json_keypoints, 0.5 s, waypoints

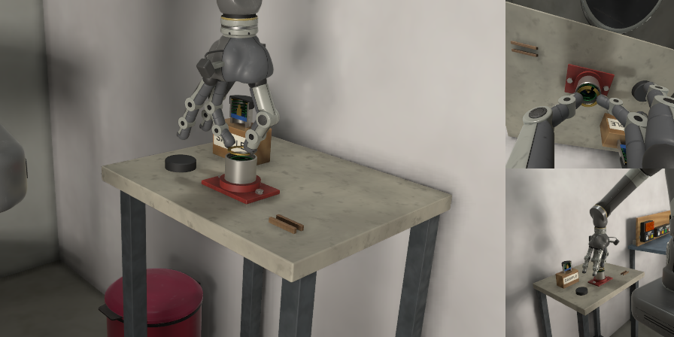R 528 -15 895, 6 3 -100, -34 94 0, 24, tips 0 -24 176, 30 101 174, 0 22 178, -30 100 174. Base. Camera -20 -857 1187, 54 78 -33, 83 -55 4
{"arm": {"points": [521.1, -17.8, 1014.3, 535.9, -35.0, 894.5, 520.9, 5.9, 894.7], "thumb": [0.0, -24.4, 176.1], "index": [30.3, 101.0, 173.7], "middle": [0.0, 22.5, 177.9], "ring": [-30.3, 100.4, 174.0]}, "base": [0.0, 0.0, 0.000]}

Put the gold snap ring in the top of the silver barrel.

{"arm": {"points": [522.4, -17.2, 1009.1, 534.8, -27.4, 889.3, 525.0, -0.7, 889.4], "thumb": [0.0, -19.3, 174.4], "index": [30.3, 101.1, 173.7], "middle": [0.0, 15.5, 175.4], "ring": [-30.3, 100.7, 173.4]}}
